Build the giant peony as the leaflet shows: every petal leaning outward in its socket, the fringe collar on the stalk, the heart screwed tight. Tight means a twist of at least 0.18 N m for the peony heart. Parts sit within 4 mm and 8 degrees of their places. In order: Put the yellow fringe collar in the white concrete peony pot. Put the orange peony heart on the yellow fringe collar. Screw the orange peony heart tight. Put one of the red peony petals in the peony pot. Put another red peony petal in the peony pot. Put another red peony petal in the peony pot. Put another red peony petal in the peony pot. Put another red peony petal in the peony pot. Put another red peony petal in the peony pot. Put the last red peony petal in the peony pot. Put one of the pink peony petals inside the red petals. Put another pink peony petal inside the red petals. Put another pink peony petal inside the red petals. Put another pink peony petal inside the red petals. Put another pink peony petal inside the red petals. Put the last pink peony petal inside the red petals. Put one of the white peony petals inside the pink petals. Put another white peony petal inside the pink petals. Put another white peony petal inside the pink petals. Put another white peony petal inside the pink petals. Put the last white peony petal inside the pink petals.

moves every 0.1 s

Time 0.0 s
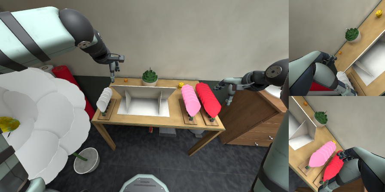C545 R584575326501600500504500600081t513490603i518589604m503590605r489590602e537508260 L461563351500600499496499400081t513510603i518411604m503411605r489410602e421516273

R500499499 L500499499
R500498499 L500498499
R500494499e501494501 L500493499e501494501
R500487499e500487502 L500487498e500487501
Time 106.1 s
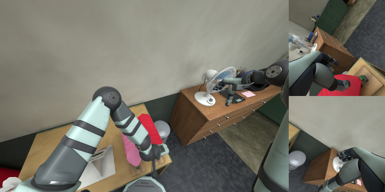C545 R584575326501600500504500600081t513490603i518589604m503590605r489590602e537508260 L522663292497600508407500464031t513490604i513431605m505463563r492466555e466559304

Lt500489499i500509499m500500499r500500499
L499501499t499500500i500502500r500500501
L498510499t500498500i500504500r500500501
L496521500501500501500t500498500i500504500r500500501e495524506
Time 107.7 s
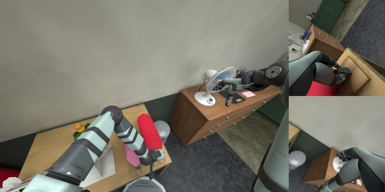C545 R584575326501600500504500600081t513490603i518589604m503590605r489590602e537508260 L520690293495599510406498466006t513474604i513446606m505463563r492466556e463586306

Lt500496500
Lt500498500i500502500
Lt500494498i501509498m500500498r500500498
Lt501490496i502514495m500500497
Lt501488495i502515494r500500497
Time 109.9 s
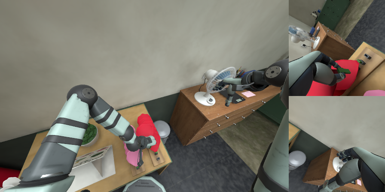C545 R584575326501600500503500600081t513490603i518589604m503590605r489590602e537508260 L503660304494599511408498460004t513471604i513448605m505462553r492464547e441557307

L450466529501494501500
L449468529502494501500
L447471529502493501500e444478470
L444475529502493501500
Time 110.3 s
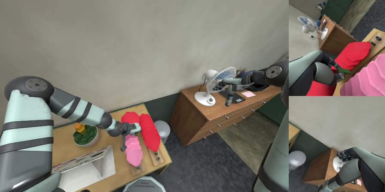C545 R584575326501600500503500600081t513490603i518589604m503590605r489590602e537508260 L480645317492599512413499451004t513471604i513448605m505462553r492464547e416544296

L442480527501493501500
L440484526501493501500
L438489524502493502500
L438493523502492502500
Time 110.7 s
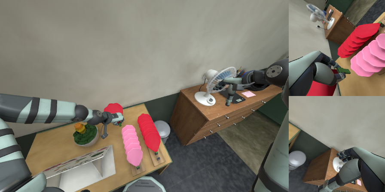C545 R584574326501600500503500600081t513490603i518589604m503590605r489590602e538508260 L454638329490599513418499442004t513471604i513448605m505462553r492464547e397541280

L437497521501492502500
L436499519501493502500e475512476
L436502516501493502500
L435504514501493501500
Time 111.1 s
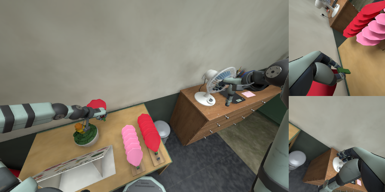C545 R584575327501600500504500600081t513490603i518589604m503590605r489590602e538508260 L429638337487598513424499434004t513471604i513448605m505462553r492464547e386546269

L434504511502494501500
L435505509502494502500
L436508506501493502500
L435509504501493501500
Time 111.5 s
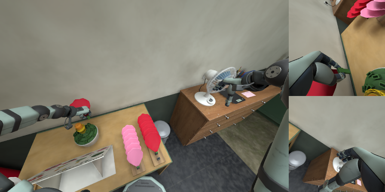C545 R584575327501600500504500600081t513490603i518589604m503590605r489590602e538508260 L396641342485598514432500427004t513471604i513448605m505462553r492464547e381551263

R502500499 L437510502501495501500e493519497
L443512500501496501500e495520501
L457519498501496501500e497521506
L473525498e499522510
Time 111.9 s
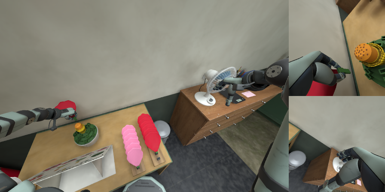C545 R584574327501600500503500600081t513490603i518589604m503590605r489590602e538508260 L371648343483598514437500422004t513471604i513448605m505462553r492464547e378560263

L488526497500499501500
L498522497
L502512498
hold
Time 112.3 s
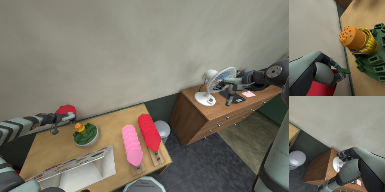C545 R585575327501600500504500600081t513490603i518589604m503590605r489590602e538508260 L368657342482597513438499422004t513471604i513448605m505462553r492464547e378566266

hold
hold
hold
hold
L502498499
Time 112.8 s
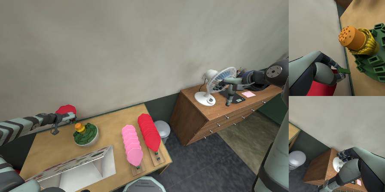C545 R584575327501600500504500600081t513490603i518589604m503590605r489590602e538508260 L368657342482597514438500421004t513471604i513448605m505462553r492464547e378566266

L503498499
L503498499
hold
hold
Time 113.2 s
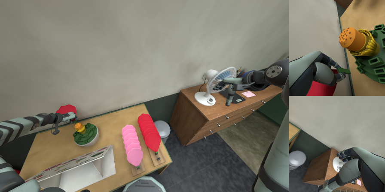C545 R584575327501600500504500600081t513490603i518589604m503590605r489590602e538508260 L368657342482597514438500422004t513471604i513448605m505462553r492464547e378566266

L502506497501500500500
L504513495
L505515494501500499500
L505512495
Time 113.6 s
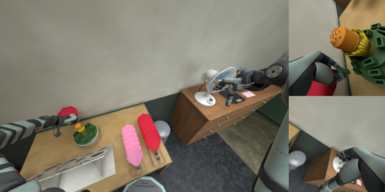C545 R584575327501600500504500600081t513490603i518589604m503590605r489590602e538508260 L370662341483597515438501422004t513471604i513448605m505462553r492464547e378568266

L503507496
hold
hold
hold
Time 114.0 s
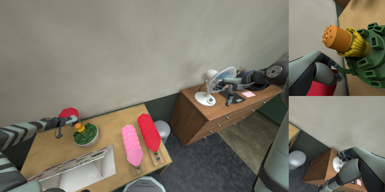C545 R584575327501600500504500600081t513490603i518589604m503590605r489590602e538508260 L370664341483597515438501422004t513471604i513448605m505462553r492464547e378569267

L501500499
L501502499
L501503498501501500500
L501504498
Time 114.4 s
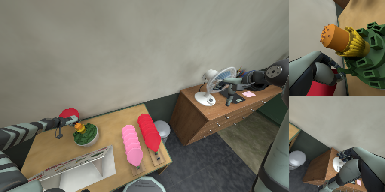C545 R584575327501600500504500600081t513490603i518589604m503590605r489590602e538508260 L370665341483597516437502422004t513471604i513448605m505462553r492464547e378570267

L501504498
L501503499
L501503499
L501504499
